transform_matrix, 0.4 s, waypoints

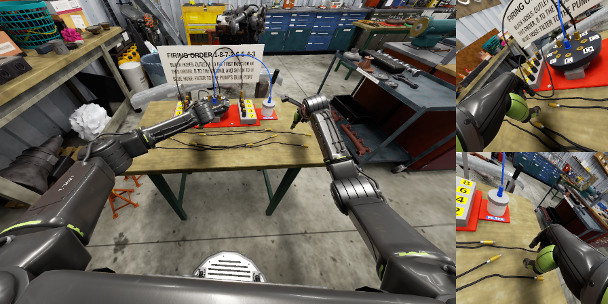R 694 -278 105, 14 7 -99, 89 -44 10, 15, tips 15 26 125, 15 68 126, 6 43 74, -10 40 66, -21 39 59. L 664 179 107, 25 10 -96, -77 -58 -26, 14, tips 15 -27 124, 15 -67 125, 6 -43 74, -10 -40 66, -22 -39 59. Base. Head 3 49. Camera 103 4 571, 65 4 -76, 6 -100 0
right matrix: 0.424 0.894 0.142 0.694 0.897 -0.437 0.070 -0.278 0.125 0.098 -0.987 0.105; gripper: 0.015; thumb: 0.015 0.026 0.125; index: 0.015 0.068 0.126; middle: 0.006 0.043 0.074; ring: -0.010 0.040 0.066; little: -0.021 0.039 0.059
left matrix: 0.585 -0.772 0.249 0.664 -0.808 -0.580 0.102 0.179 0.066 -0.261 -0.963 0.107; gripper: 0.014; thumb: 0.015 -0.027 0.124; index: 0.015 -0.067 0.125; middle: 0.006 -0.043 0.074; ring: -0.010 -0.040 0.066; little: -0.022 -0.039 0.059
base: 0.000 0.000 0.000
head: 0.056 0.861

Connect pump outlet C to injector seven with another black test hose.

right matrix: 0.348 0.937 -0.018 0.668 0.890 -0.336 -0.307 -0.315 -0.293 0.091 -0.952 0.083; gripper: 0.014; index: 0.015 0.067 0.125; middle: 0.006 0.044 0.074
left matrix: 0.374 -0.920 0.118 0.647 -0.868 -0.302 0.394 0.194 -0.326 -0.250 -0.912 0.085
head: 0.053 0.861
